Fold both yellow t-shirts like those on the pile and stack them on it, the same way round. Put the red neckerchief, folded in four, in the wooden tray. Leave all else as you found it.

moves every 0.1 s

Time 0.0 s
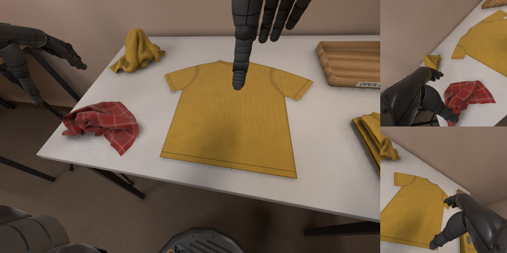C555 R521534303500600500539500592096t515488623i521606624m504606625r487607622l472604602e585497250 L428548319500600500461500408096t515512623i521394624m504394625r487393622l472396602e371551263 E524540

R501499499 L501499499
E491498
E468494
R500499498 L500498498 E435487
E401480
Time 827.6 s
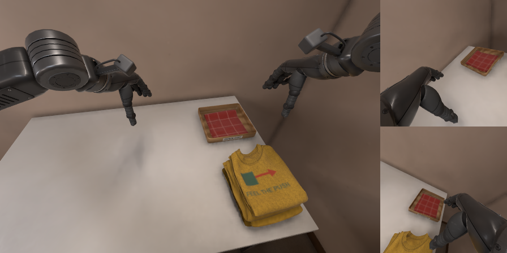C546 R562566339483598504492495600096t515488623i521604625m504606625r488606621l472602604e632543266 L468573340519598506483509402096t515512623i521396625m504393626r488393621l472396602e384544279 E500542

hold
hold
hold
hold
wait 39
done
